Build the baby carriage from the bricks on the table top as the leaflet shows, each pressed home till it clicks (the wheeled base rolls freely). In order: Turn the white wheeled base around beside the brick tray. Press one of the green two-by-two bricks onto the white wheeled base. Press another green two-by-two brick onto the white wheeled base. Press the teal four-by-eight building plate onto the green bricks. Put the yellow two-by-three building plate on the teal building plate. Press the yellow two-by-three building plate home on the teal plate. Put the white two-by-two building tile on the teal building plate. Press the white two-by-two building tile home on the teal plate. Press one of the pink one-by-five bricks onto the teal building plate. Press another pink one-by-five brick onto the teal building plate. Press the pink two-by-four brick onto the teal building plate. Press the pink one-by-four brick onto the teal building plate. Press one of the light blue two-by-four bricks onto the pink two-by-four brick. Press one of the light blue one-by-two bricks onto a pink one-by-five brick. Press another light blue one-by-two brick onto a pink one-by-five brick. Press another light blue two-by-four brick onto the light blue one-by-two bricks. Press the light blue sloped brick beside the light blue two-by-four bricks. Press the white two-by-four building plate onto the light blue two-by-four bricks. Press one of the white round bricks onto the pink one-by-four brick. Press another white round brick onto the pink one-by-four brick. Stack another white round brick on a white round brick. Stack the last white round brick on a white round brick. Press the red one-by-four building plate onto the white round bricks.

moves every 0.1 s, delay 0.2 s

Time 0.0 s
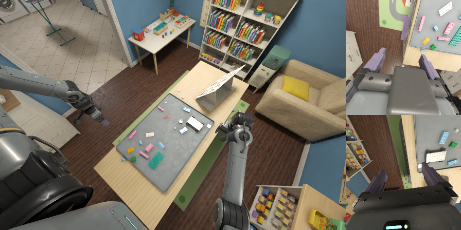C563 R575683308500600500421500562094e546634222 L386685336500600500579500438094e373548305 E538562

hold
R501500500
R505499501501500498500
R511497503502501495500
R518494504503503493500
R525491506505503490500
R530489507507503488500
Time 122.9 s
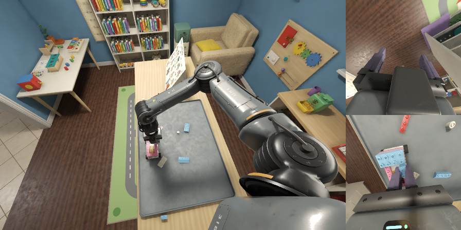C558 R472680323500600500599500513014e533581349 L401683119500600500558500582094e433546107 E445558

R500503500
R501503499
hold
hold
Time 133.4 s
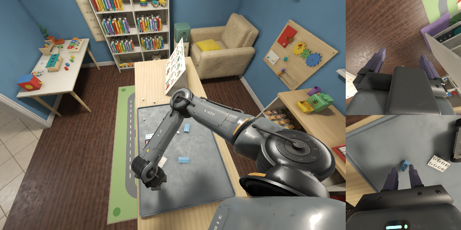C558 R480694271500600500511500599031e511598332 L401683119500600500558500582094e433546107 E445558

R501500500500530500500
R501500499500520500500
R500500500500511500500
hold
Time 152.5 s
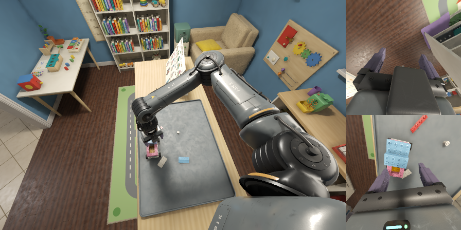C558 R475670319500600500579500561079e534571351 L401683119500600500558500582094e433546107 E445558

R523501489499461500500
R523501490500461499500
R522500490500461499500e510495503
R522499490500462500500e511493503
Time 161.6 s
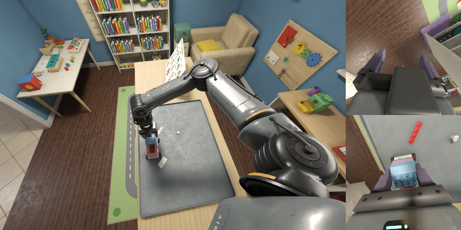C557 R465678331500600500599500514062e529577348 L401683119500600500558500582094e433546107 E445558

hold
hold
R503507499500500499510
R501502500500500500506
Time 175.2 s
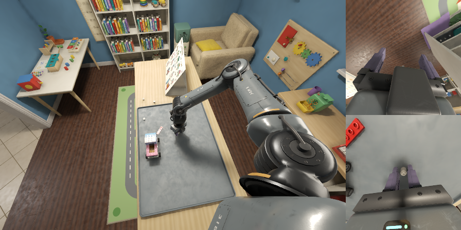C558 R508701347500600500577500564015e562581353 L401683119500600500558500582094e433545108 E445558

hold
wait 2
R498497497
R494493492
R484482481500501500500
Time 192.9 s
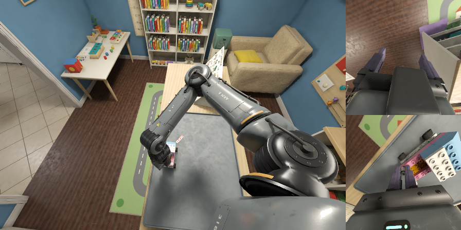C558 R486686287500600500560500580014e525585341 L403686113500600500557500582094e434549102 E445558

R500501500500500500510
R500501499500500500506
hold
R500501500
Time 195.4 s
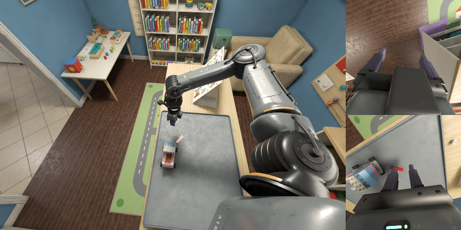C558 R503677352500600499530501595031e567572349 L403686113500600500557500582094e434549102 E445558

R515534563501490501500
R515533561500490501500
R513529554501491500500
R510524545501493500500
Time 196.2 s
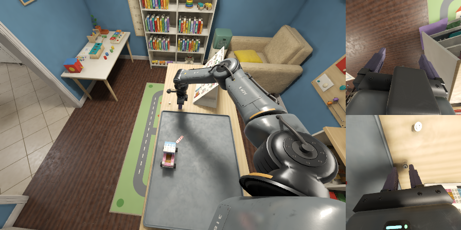C558 R514699394500600500509500600031e552584348 L403686113500600500557500582094e434549102 E445558

hold
hold
hold
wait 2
R499506501
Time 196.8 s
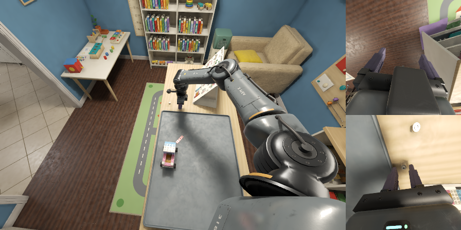C558 R513699394500600500509500600031e552584348 L403686113500600500557500582094e434549102 E445558

R499512501
R500516499
R500516500500499500469
R500511500
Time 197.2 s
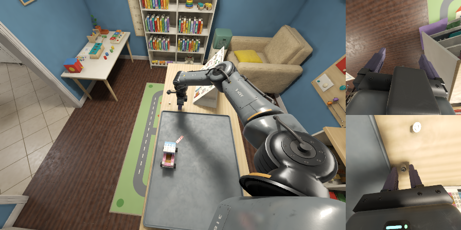C558 R513703394500600500509500600031e550588347 L403686113500600500557500582094e434549102 E445558

R499505500
hold
hold
hold
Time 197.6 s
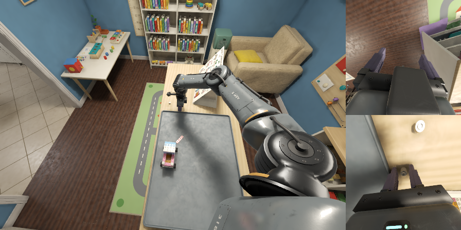C558 R513707395500600500508500600018e548590346 L403686113500600500557500582094e434549102 E445558

hold
hold
R500497500
R500493498
R499482491500502500500
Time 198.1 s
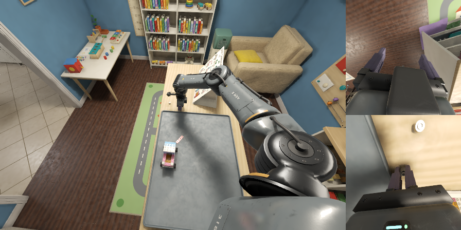C558 R513706395500600500508500600014e548590346 L403686113500600500557500582094e434549102 E445558

R497471480500504500500
R496461464499505500500
R493456450499507500500
R492453441499509500500
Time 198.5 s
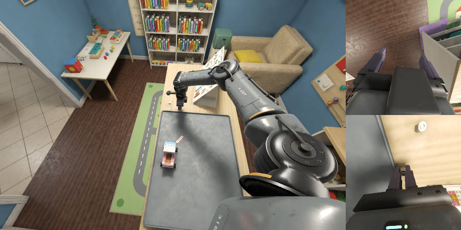C558 R512696388500600501512499599014e560580349 L403686113500600500557500582094e434549102 E445558

R491454436499509500500
R491458435499509499500
R491465435499510499500e506489500
R491477435499510499500e497491501
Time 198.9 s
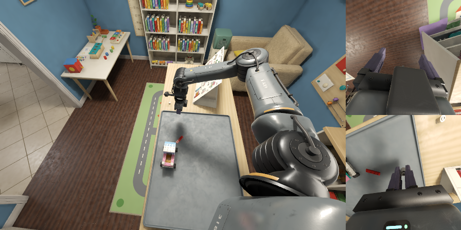C558 R509676362499600501525499597014e574572349 L403686113500600500557500582094e434549102 E445558

R492488435499510499500e488496502
R491496435499510500500e478501503
R490500434499510500500
R491502435499509500500
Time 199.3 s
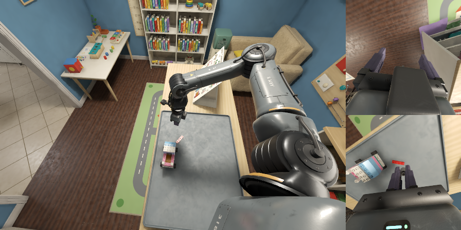C558 R505666333500600501539500592014e569570349 L403686113500600500557500582094e434548102 E445558

R491504436499509500500
R491510437500510499500
R492517440500509499500e439512492
R494521453499507500500e450512488
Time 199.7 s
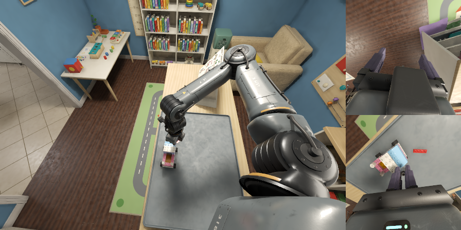C558 R501668305500600500552500586014e548574349 L403686113500600500557500582094e434548102 E445558

R495521468499505501500e465513488
R498516483500503500500e481513493
R499508494500501500500e494508497
R499503500e500503499
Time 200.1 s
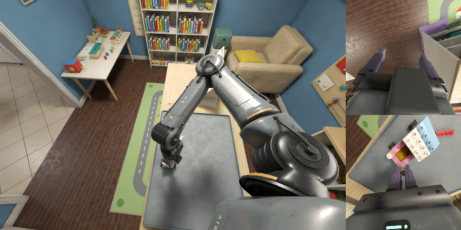C558 R498677286500600500560500580014e532580344 L403686113500600500557500582094e434549102 E445558

Re501499501
R501500500
hold
hold
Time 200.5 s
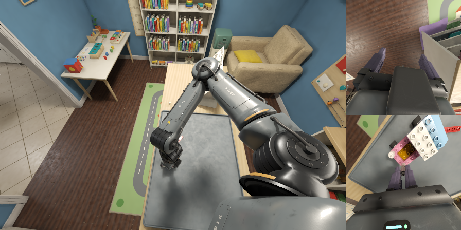C558 R498678286500600500560500580014e531580344 L403686113500600500557500582094e434549102 E445558

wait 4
R499502500
R499503500
R500502500
R500502500
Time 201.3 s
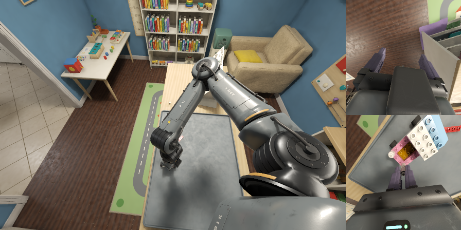C558 R498679286500600500560500580014e531580344 L403686113500600500557500582094e434549102 E445558

R500503500
R500503500
R500502500
R500502500
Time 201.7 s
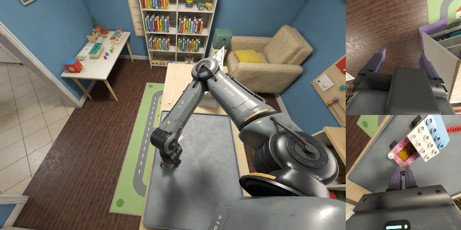C558 R498680286500600500560500580014e531581344 L403686113500600500557500582094e434549102 E445558

hold
hold
R500503500
R500504500
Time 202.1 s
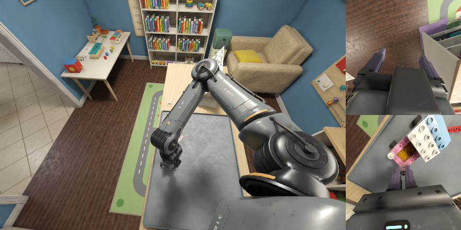C558 R498680286500600500560500580014e531581344 L403686113500600500557500582094e434549102 E445558

R500503500
hold
hold
hold
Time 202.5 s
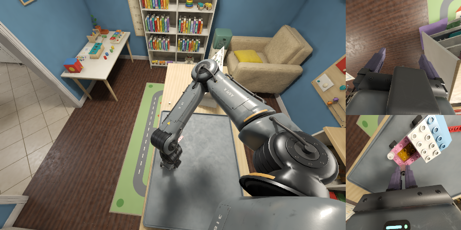C558 R498681286500600500560500580014e531582344 L403686113500600500557500582094e434549102 E445558

R500501500500500500510
R500501500500500500506
hold
hold
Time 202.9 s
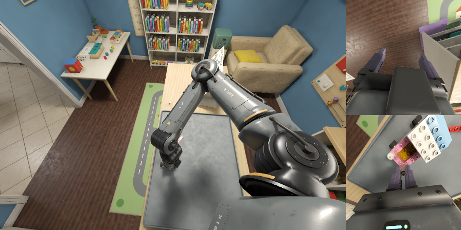C558 R498681285500600500560500580014e531582344 L403686113500600500557500582094e434549102 E445558

hold
hold
hold
hold
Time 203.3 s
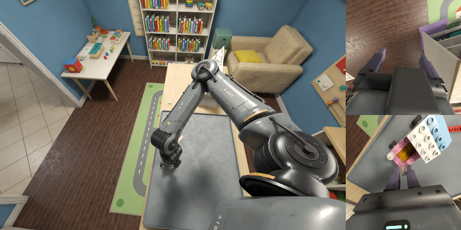C558 R498681286500600500560500580020e531582344 L403686113500600500557500582094e434548102 E445558

hold
R500495500
R500489501500500500511
R500482505500501500500
R499478512501502501500
R499483530501503501500
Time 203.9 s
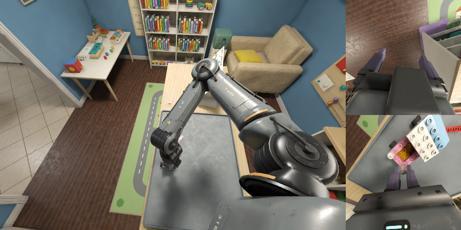C558 R498678286500600500560500580020e532579345 L403686113500600500557500582094e434548102 E445558

R498492546501505502500
R497497560502507503500
R497499567503508503500e546490506
R497500570503508503500
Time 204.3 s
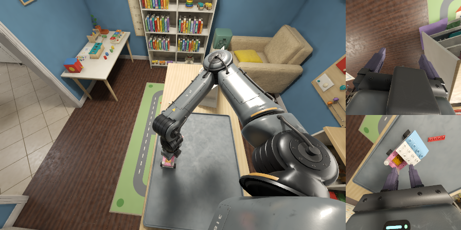C558 R497672302497600502565501576031e549574349 L403686113500600500557500582094e434548102 E445558

R497500570503508503500
R497501569504508503500
R497502569504508503500
R497508570503508503500
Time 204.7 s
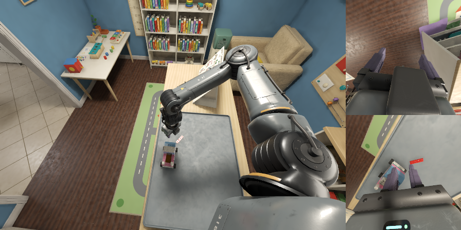C558 R496672333493600507574500567031e564572350 L403686113500600500557500582094e434548102 E445558

R497515570504508502500e498503500
R497524569504508502500e487505501
R496531569504508503500
R497534570504508503500
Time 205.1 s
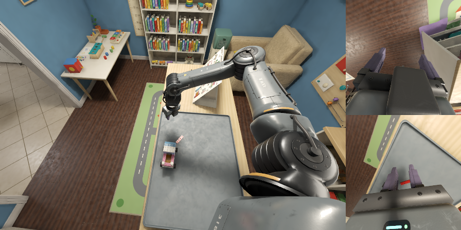C558 R494677364491599512582500558031e564573350 L403686113500600500557500582094e434549102 E445558

R497534568504508502500
R496532562504507502500
R496527552504506502500
R498519533503504501500
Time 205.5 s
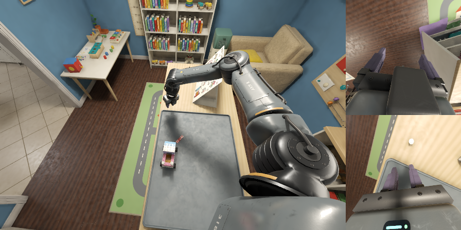C558 R493690394490598518588500547031e550582348 L403685113500600500557500582094e435547102 E445558

R498510516502502501500
R498505506
hold
hold
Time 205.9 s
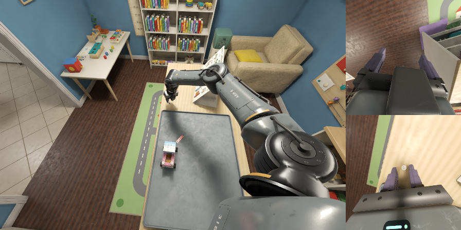C558 R493697407489597522590500543031e543588346 L403685113500600500557500582094e435547102 E445558

hold
hold
hold
hold
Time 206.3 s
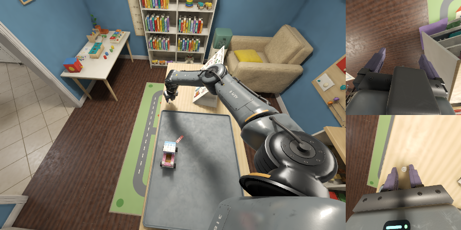C558 R493697408489597522590500543031e543588346 L403685113500600500557500582094e435547102 E445558

R500505500
R500511500
R500515500
R500516500500500500469
R500511500
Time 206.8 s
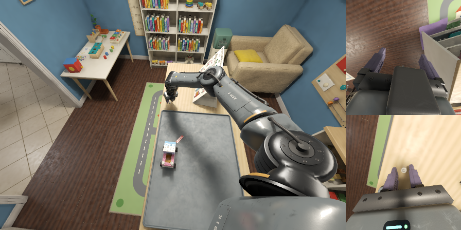C558 R493701408489597522590500543031e540591344 L403685113500600500557500582094e435547102 E445558

R500505500
R500501501
hold
hold
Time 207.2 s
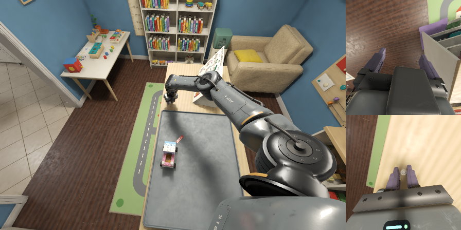C558 R493704408489597522590500543015e538594343 L403685113500600500557500582094e435547102 E445558

hold
hold
R500497499
R500491495500499500500
R499479484500496500500
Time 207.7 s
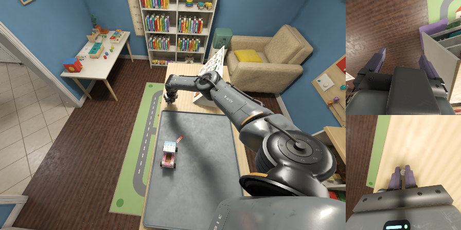C558 R492704407489597522590500543014e539593344 L403685113500600500557500582094e435547102 E445558

R499468470500493500500
R498461455500490500500e547474511
R496458445499487500500e546481506
R495454439499485499500
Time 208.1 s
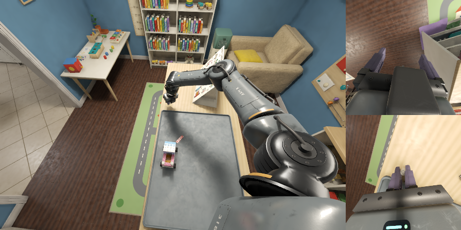C558 R492691395487597522586500552014e555582349 L403685113500600500557500582094e435547102 E445558

R495452434499483499500
R495457431499483500500
R496466430499483500500
R496478429499483499500
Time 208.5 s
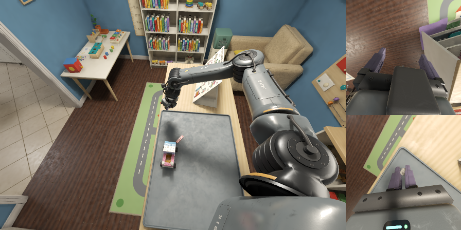C558 R490671366482597518571500571014e570574349 L403685113500600500557500582094e435547102 E445558

R495490429499483499500
R495497429500483500500e486498502
R496500429500483500500
R496501430499483500500
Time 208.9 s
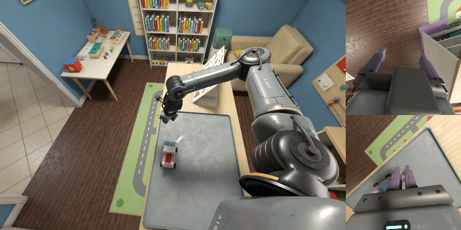C558 R488664335478597513550499587014e569573349 L403685113500600500557500582094e435547102 E445558

R496502430499483499500
R496507432499484499500
R496514435500485500500e449513495
R497520447500487500500
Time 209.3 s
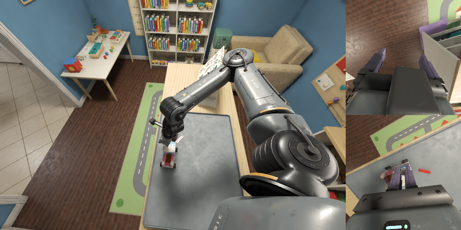C558 R486666305476597507527500596014e553576349 L403685113500600500557500582094e434548102 E445558

R498523463499491500500
R500519480499495500500
R500511493
R500505500
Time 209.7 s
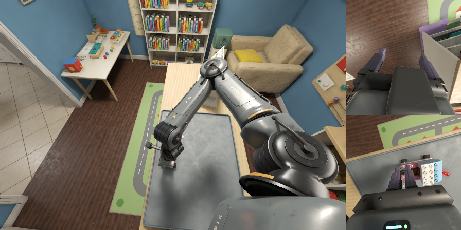C558 R486675287476597503512500599014e538583346 L403685113500600500557500582094e435547102 E445558

hold
R500500500
hold
hold
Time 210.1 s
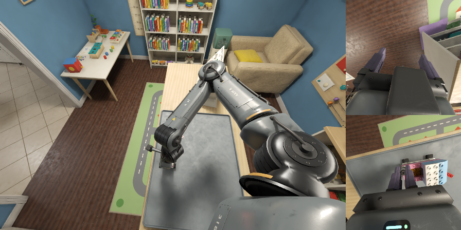C558 R486676287475597503512500599014e538584346 L403685113500600500557500582094e435547102 E445558

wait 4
R500502500
R500503501
R500503500
R500502500
R500502500
